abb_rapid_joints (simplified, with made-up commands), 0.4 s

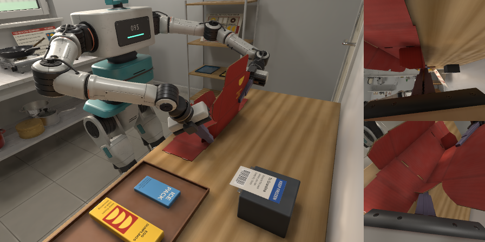R joints 79 47 -94 82 -68 48 -98, 577 -155 30, 22 57 -79, 80 36 48, 0. L joints 82 29 -109 45 -9 72 82, 588 92 85, -6 -90 -43, 99 -1 -11, 3. Torso joints 322. Base. Camera 867 -747 480, -49 72 -50, 84 54 -5
T_ROB_R: MoveAbsJ [79.4,47.2,-94.3,81.9,-68.4,47.6,-98.3], v10, fine, tool0;
T_ROB_R: g_MoveTo 0.0;
T_ROB_L: MoveAbsJ [81.8,29.4,-109.0,44.9,-9.1,71.7,81.6], v10, fine, tool0;
T_ROB_L: g_MoveTo 2.5;
Set_torso [322.2];
Set_base [0.0,0.0,0.0];

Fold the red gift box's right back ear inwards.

T_ROB_R: MoveAbsJ [79.3,50.5,-97.5,98.8,-87.0,36.0,-101.9], v200, fine, tool0;
T_ROB_R: g_MoveTo 0.4;
T_ROB_L: MoveAbsJ [81.8,29.7,-108.8,45.6,-8.9,70.8,81.5], v10, fine, tool0;
T_ROB_L: g_MoveTo 0.0;
